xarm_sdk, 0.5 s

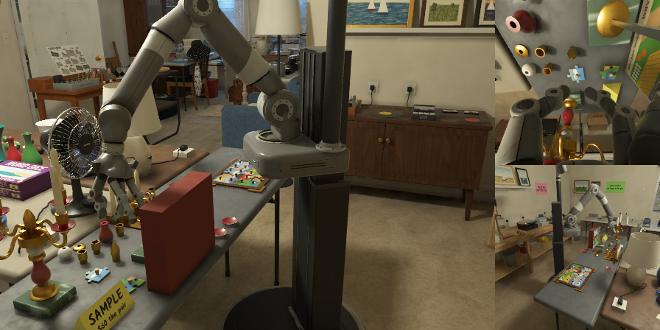R 612 128 175, 17 18 -97, -71 70 1, 24, tips 0 -25 176, 30 125 157, 0 22 178, -30 125 157. Base. Camera 480 1321 722, -22 -92 -34, -97 24 -2
arm.set_servo_cartesian([611.6, 127.6, 174.8, 179.5, 14.6, -134.8])
arm.set_gripper_position(134)
arm.move_thumb(0.0, -24.9, 175.9)
arm.move_index(30.3, 124.7, 156.7)
arm.move_middle(0.0, 22.4, 178.1)
arm.move_ring(-30.3, 124.7, 156.7)
base.move(0.0, 0.0, 0.0)

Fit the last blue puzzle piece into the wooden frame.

arm.set_servo_cartesian([642.5, 163.1, 69.6, 179.9, 16.0, -130.1])
arm.set_gripper_position(136)
arm.move_thumb(0.0, -24.8, 176.0)
arm.move_index(30.3, 124.9, 157.3)
arm.move_middle(0.0, 22.9, 178.7)
arm.move_ring(-30.3, 125.2, 157.0)
base.move(0.3, 0.0, 0.0)
